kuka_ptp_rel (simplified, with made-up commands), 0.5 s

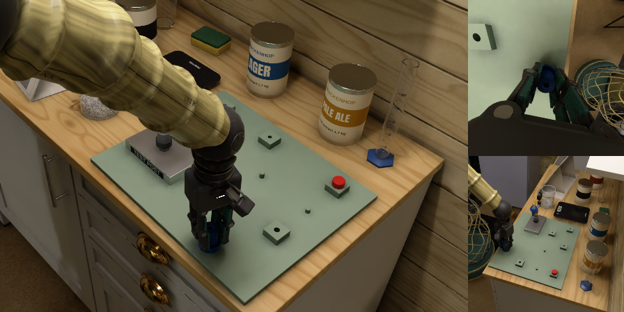R joints 155 32 -11 111 -36 -41 -63, 631 -500 49, 0 0 -100, -92 39 0, 25. Torso joints 593. Camera 123 -903 827, 60 43 -68, 63 -77 6

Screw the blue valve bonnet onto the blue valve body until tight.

PTP_REL {A1 0.95, A2 -0.09, A3 -0.06, A4 -0.06, A5 0.28, A6 -0.96, A7 -0.24}
GRIP(19.7)
